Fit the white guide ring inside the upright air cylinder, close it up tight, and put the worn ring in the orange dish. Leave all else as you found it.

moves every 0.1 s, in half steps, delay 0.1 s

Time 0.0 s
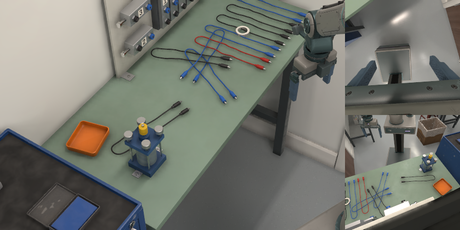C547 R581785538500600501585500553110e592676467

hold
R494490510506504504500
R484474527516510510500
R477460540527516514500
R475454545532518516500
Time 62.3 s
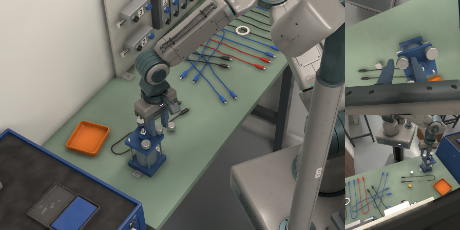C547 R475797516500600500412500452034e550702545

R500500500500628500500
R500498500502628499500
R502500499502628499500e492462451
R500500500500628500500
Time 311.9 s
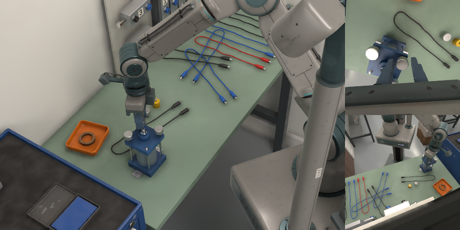C547 R463798524500600500492500600034e540697531

R500500500498372501500
R503500501500372500500e512534548
R501500502500372500500
R500500500500372500500
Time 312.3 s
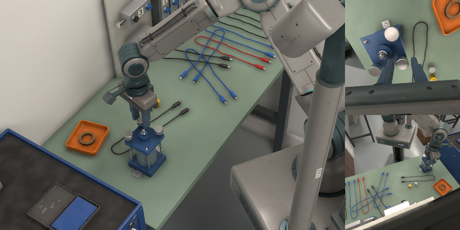C547 R463798524500600500417500556034e541703540

R500500500498372501500
R502500499500372500500
R500500500500372500500e505542539
R499500498500372500500
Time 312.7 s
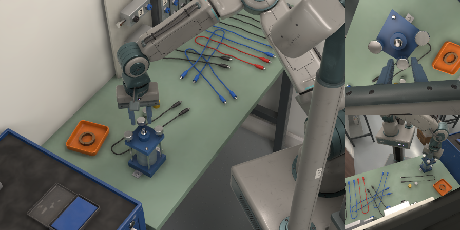C547 R463798524500600500405500470034e542711548

R500500500498372501500
R500500500498372501500e504542531
R500500500500372500500
R501500502500372500500e500546529
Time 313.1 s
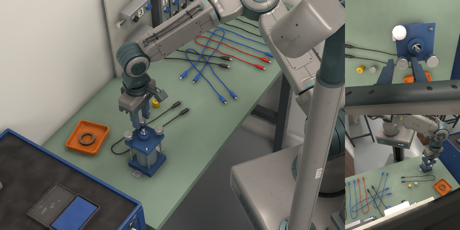C547 R463798524500600500464500407034e543719554

R500500500500380500500
R502500499498422501500
R500500500500468500500
hold
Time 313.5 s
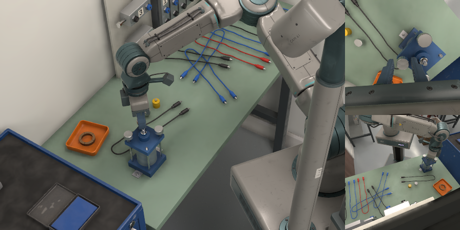C547 R463797524500600500520500402034e543725558

R500500500500500500500
hold
R502500499500528500466
R500500500500574500500
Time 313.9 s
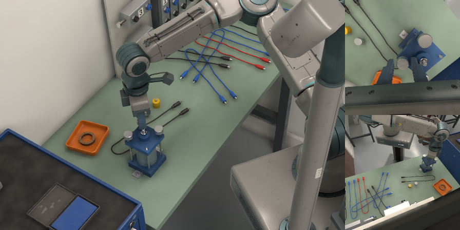C547 R463798524500600500515500401033e543724557

R500500500500612500500e502466481
R500500500500626500500
R500500500500628500500e499460474
R500500500502628499500
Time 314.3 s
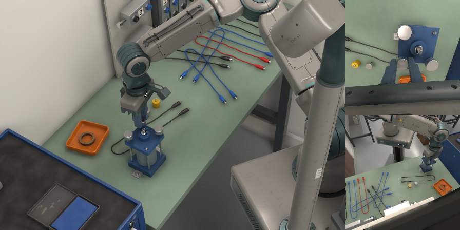C547 R463798524500600500438500422023e543716553

R500500500502628499500e496460469
R500500500502630499500
R500500500501630497500
R500500500499628498500
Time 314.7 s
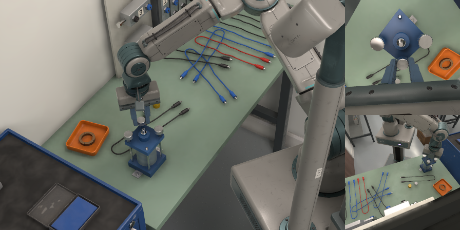C547 R463798524499600500400499501023e542708546

R500500500499628498500e493466461
R500500500501628497500
R500500500501628497500
R500500500499628498500e490472460
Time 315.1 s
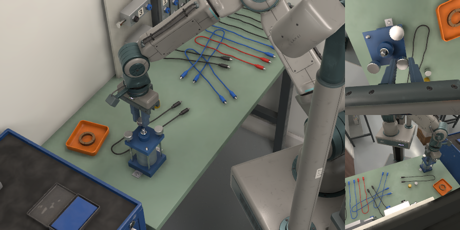C547 R463798524499600500438499578023e541700537

R500500500499628498500
R500500500499628498500
R500500500499628498500
R500500500499628498500e488480461
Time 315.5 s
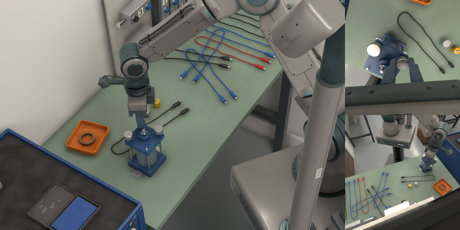C547 R463798524499600500522500597023e539695528

R500500500499628498500
R500500500499628498500
R500500500500628500500
R500500500500628500500e490488465
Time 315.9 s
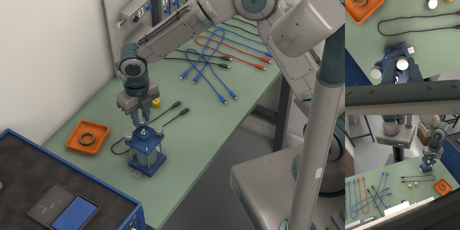C547 R463798524499600500590501543023e537691520

R500500500499628498500
R500500500499628498500
R500500500501628497500
R500500500501628497500
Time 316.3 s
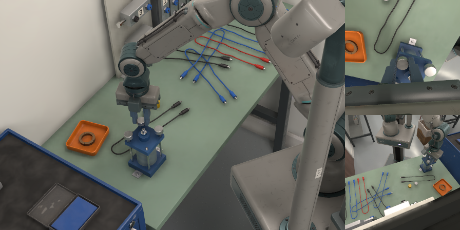C547 R463798524499600500590501457023e535689512

R500498500501602497500
R500498500500554500500
R500498500500516500500
hold
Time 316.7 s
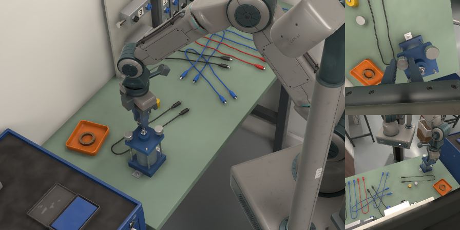C547 R463798524500600500561500421023e533689508

hold
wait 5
R500496500500454500511e507504519
R500496500500408500500
R501498502500384500500
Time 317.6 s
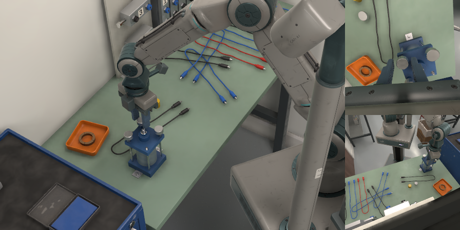C547 R463797524500600500582501443034e535689511

R502502499500382500500
R502502499500382500500
R502500499499382498500
R501500502499382498500e511514541
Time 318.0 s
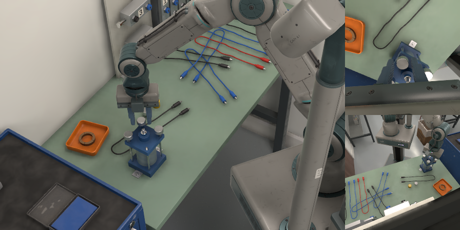C547 R463797524500600500598500521034e536691517

R498500501498382501500
R501500502498382501500
R502500499498382501500
R499500498500382500500
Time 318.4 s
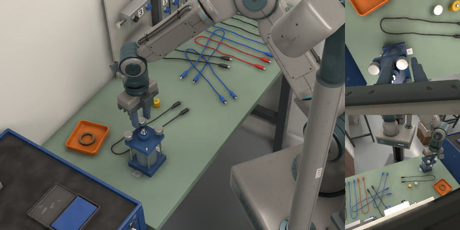C547 R463797524500600500559500581034e538693524

R500500500500382500500e509522542
R500498500500382500500
R501500502498382501500
R500500500498382501500
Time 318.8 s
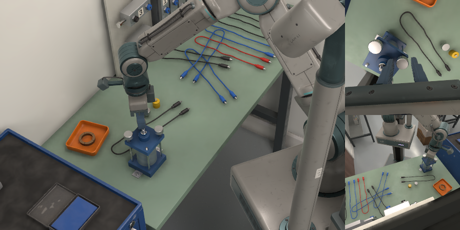C547 R463797524500600500471500596034e540698534

R500500500500382500500e509530542
R500500500501382502500
R500500500499382503500
R502500499498382501500
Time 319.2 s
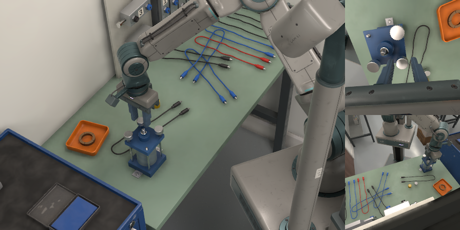C547 R463797524500600500410500543034e542704542

R502500499500390500500e504536536
R500500500500428500500
R500500500500470500500
hold
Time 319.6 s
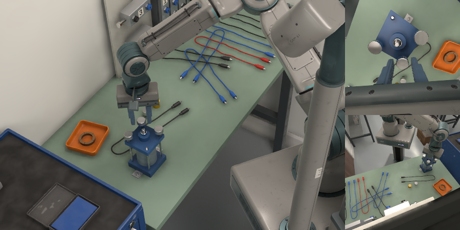C547 R463797524500600500400500491034e543709547

hold
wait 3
R502502499
hold
hold
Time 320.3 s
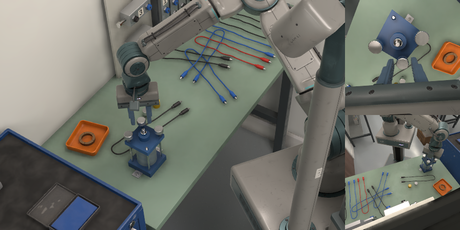C547 R463798524500600500400500492034e542709547

hold
R500500500500546500465
R500500500500592500500
R500498500502616499500
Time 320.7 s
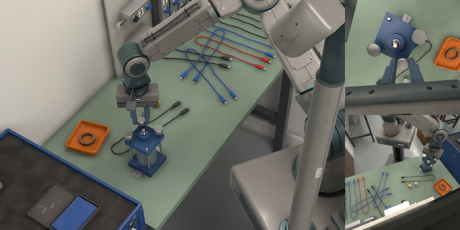C547 R463798524500600500402500521023e542706544

R500498500502618499500e494468463
R502498499502618499500
R500498500500618500500
R500498500499618498500
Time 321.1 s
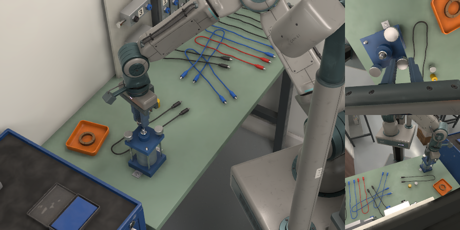C547 R463798524499600500449500586023e541700536

R500498500499618498500
R500498500499618498500e491478462
R500498500499618498500
R500498500499618498500
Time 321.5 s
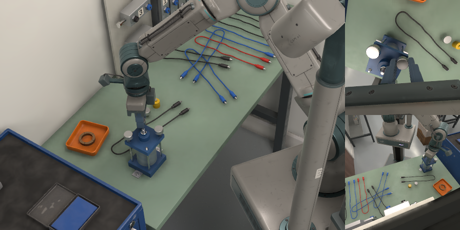C547 R463798524500600500529500596023e539695528

R500498500499618498500
R500498500502618499500e490486465
R500498500502618499500
R500498500502620499500
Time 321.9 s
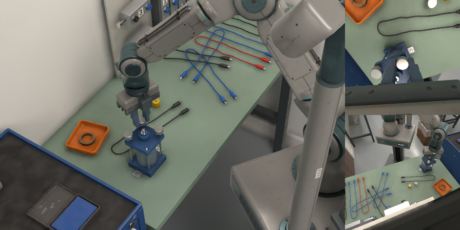C547 R463798524500600500590500544023e537692520

R502498499500616500500
R500500500500472500500
hold
hold
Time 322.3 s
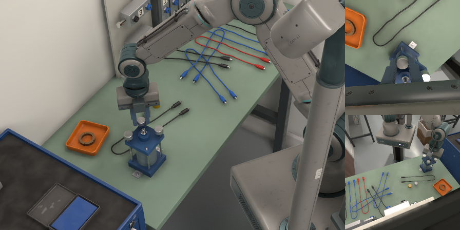C547 R463798524500600500595500532023e536691519

hold
hold
R499500503500542500500
R499500503500586500500
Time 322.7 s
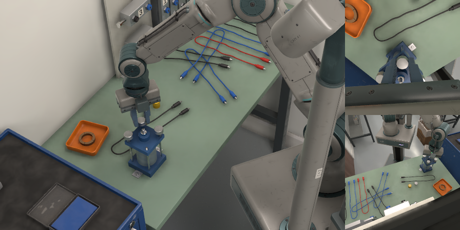C547 R463798524500600500596500528023e536691518

R499498503502614499500e493492470
R501498502502610499500
R500498500500574500500
R499498498500532500500
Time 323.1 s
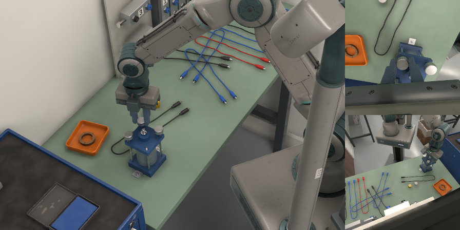C547 R463798524500600500592500461023e535690513

hold
R500498500
hold
R500498500500502500517
hold
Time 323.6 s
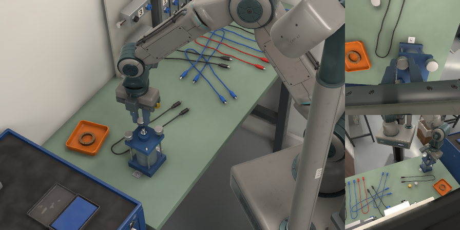C547 R463798524500600500591500459023e535690513

hold
R502500499500500500500
R501488502500494500500
R501464502500484500500
R500452513500466500500
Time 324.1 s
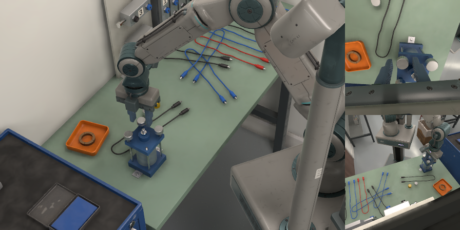C547 R463796524500600500592500461040e536689512

R500458533500446500500
R500484555500422500500
R501516572500402500500
R502542579500390500500
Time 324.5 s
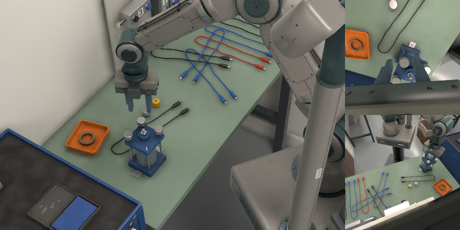C547 R463790532500600500600500503040e539690519

R500554580498384501500e500550584
R500560575498382501500e501556586
R500564571500382500500e501562581
R500568566501386502500
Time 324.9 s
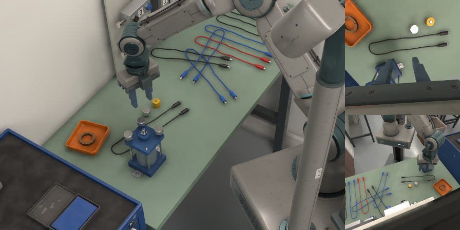C547 R463801548500600500567500574040e538701536

R500572564501388502500
R501568553501408502500
R501558530500440500500
R500538513500470500500
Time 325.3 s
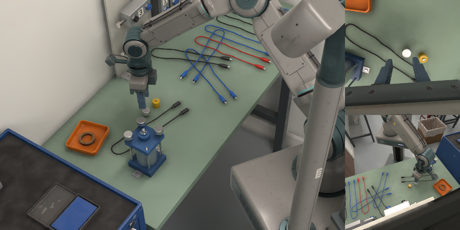C547 R463815559500600500503500600040e538713547

hold
R501504502
hold
hold
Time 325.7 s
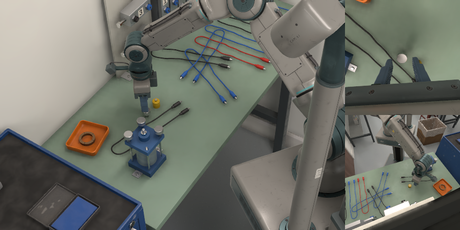C547 R463818560500600500495500600040e537715548

R499516498
R499532498
R500540500
R503534501
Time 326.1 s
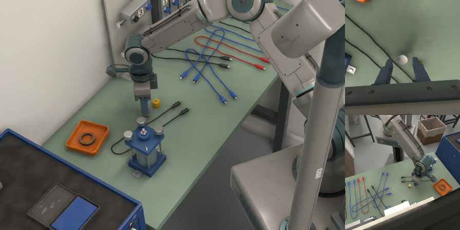C547 R462822560500600500495500600040e536718549

R503520501
hold
hold
hold
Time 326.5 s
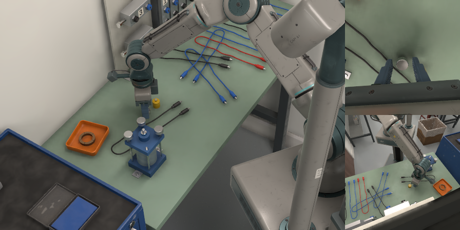C547 R463826560500600500495500600040e535719549

R500500500500500500460
hold
hold
hold
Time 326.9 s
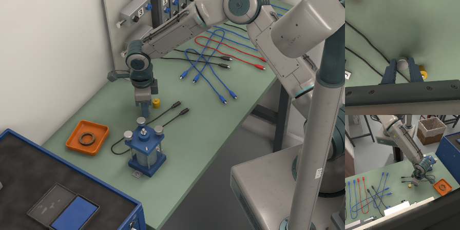C547 R463826560500600500495500600023e535719549

R502486499500490500500
R501460497500472500500
R501432493500442500500e530476503
R501410484500412500500e538472506
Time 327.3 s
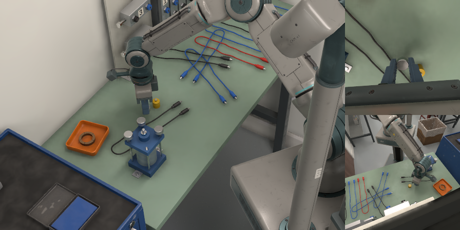C547 R463819559500600500476500597023e538716549

R501404473500390500500e539472503
R503404463500382500500e536472501
R504414452500382500500e532476498
R504422443500382500500e528480498
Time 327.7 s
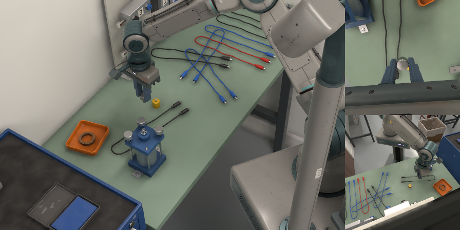C547 R463800552500600500414500551023e546710550

R505432436500380500500
R506440429498380501500
R505450422497382499500
R505456418499382498500e502502504
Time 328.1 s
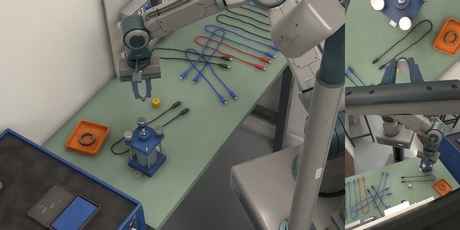C547 R465787538500600500404500470023e549708549

R505466413500382500500e496508506
R506474411500380500500e492512506
R508486405500380500500e482518504
R506498402500382500500e471526505
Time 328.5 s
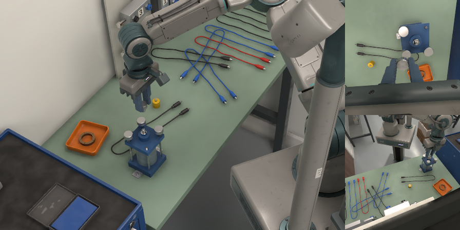C547 R466782520500600501458501409023e547710550

R505518409497388499500
R503538423497396499500
R504552447500418500500
R502554472500444500500
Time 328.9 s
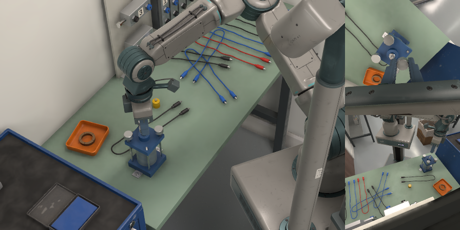C547 R467788504500600501528501404023e540717551

R502542490500468500500
hold
R500506500
R502498499
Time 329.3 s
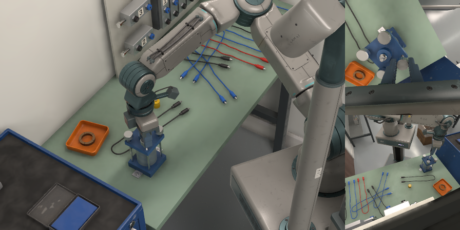C547 R467794503500600501542501409023e538720552

hold
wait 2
R500506500
R501510502
R501514502
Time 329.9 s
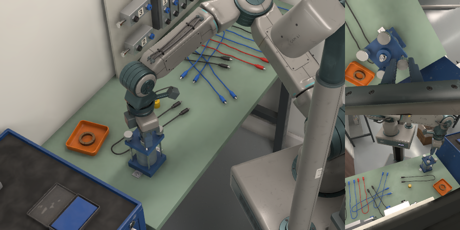C547 R467795503500600501541501409023e538721552

R501512502498508501500e498510505
R502508499498550501500e501494497
R500504500500596500500e503472483
R500502500500622500500
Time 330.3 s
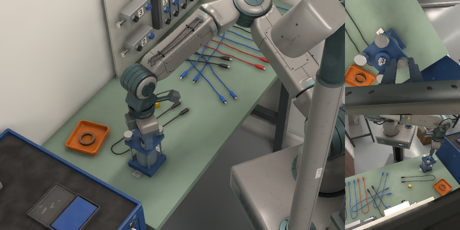C547 R467797503500600500521500402023e538719552

R498502501500628500500
R498502501502628499500e500456467
R498502501502630499500
R499502503500630500500
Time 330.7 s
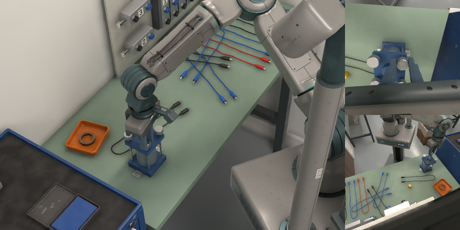C547 R467797503499600500438500422023e539710545

R499502503502628499500
R499502503501628497500e499458456
R500502504499630498500
R502504504501630497500
